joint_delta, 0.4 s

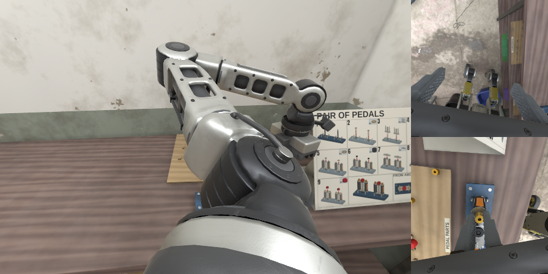R joints 114 45 74 130 78 78 -33, -52 -487 137, 0 0 -100, -61 79 0, 14. L joints 136 21 -114 76 -48 97 -132, 452 109 357, 0 0 -100, 0 -100 0, 110. Torso joints 411. Base. Head -74 32. Camera 64 -87 457, 23 -82 -52, -96 -27 0

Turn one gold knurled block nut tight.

R460504514501513528999494 L499500500499500500500500 B500500500 E501500
